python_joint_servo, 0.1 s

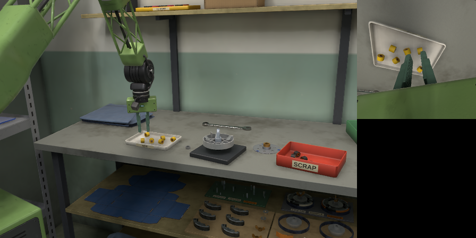R joints -14 48 105 -1 27 -25, 831 194 50, 0 -1 -100, -64 76 -1, 21. Torso joints 725. Base. Camera -145 -722 511, 76 58 -30, 60 -80 -4
arm.servo_j([-0.248, 0.841, 1.829, -0.014, 0.474, -0.439])
arm.gripper.move(0.021)
torso.move(0.725)
base.move(0.000, 0.000, 0.000)

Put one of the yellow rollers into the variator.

arm.servo_j([-0.260, 0.860, 1.828, 0.000, 0.461, -0.414])
